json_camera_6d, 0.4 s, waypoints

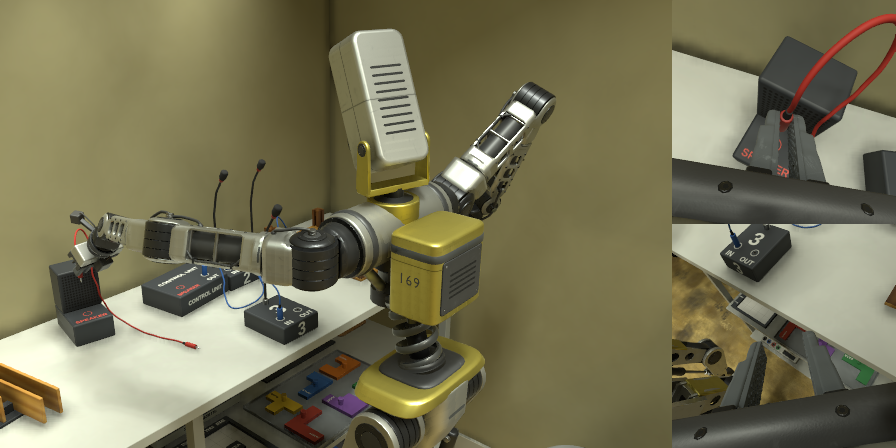R 220 64 1813, -78 61 16, -8 -35 93, 35. L -619 109 1693, -59 48 65, 59 -29 75, 10. Base. Camera 1688, 0 -94 -35
{"right": {"position": [0.220, 0.064, 1.813], "rotation": [-0.621, -0.713, -0.325, -0.082, -0.353, 0.932], "gripper": 0.035}, "left": {"position": [-0.619, 0.109, 1.693], "rotation": [-0.545, -0.830, 0.113, 0.592, -0.286, 0.754], "gripper": 0.010}, "base": [0.000, 0.000, 0.000]}

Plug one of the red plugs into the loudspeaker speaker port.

{"right": {"position": [0.220, 0.064, 1.813], "rotation": [-0.621, -0.713, -0.325, -0.082, -0.353, 0.932], "gripper": 0.035}, "left": {"position": [-0.619, 0.171, 1.717], "rotation": [-0.541, -0.834, 0.111, 0.593, -0.284, 0.754], "gripper": 0.000}, "base": [0.000, 0.000, 0.000]}
